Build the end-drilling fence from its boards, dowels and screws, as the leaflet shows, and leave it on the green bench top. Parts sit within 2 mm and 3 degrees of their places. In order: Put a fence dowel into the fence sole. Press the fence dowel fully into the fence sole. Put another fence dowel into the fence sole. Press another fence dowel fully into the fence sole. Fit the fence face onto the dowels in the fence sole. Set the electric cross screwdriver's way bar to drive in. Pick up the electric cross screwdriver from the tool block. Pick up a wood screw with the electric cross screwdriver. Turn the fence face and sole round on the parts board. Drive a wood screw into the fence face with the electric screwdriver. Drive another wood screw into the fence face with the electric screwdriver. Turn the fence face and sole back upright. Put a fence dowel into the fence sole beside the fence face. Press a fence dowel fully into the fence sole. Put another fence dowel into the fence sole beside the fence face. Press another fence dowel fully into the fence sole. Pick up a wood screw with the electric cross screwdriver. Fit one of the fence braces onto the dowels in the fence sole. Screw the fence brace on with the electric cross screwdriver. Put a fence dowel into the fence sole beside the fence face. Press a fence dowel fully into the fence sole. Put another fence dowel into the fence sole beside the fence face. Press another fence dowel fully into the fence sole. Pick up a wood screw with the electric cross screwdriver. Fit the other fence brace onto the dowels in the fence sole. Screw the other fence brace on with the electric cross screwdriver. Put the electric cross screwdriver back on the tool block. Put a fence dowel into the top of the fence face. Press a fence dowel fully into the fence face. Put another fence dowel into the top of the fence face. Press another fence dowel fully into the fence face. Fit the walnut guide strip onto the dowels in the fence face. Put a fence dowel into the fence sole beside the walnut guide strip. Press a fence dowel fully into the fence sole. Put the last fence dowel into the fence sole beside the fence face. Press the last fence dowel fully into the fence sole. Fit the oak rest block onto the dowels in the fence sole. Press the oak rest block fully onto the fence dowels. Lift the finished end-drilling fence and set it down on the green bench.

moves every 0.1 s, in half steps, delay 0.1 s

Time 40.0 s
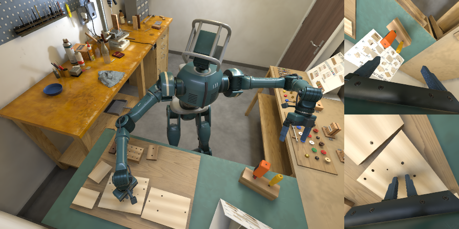C547 R458733320502600500438501422020e446682394 L648659360494589455598514513110e681640448

R500468500
hold
R500502500
hold
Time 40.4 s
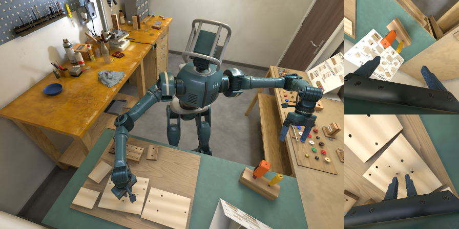C547 R458726320502600499438500422020e446680394 L648659360494589454598514513110e681640448

hold
hold
R511492489496510499540
R526482478491520496540
R546478462484532496540
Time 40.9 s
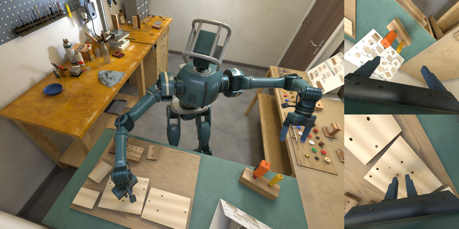C547 R459725318502600497434499425024e446680394 L648659360494589454598514513110e681640448

R562478449479544494540
R572482440475550493540
R575488438475552493540
R574494440476552491534e545518477
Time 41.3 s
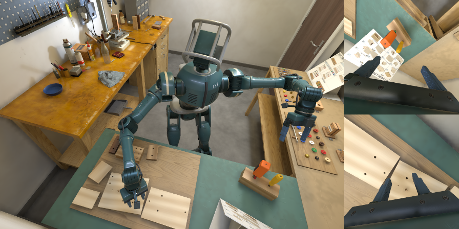C547 R472720307503598481413493451060e451680390 L648659360494589454598514513110e681640448

R571498442476552491500
R570502441475554493500
R570504439473554492500
R568510440475552493500
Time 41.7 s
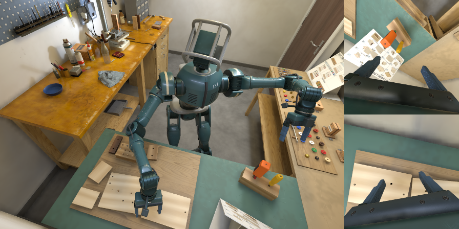C547 R488720294497593464401493490090e462683384 L648659360494589454598514513110e681640448

R563516447477548493500
R550518459481538495500
R532518472487526495500
R514510486493512497500
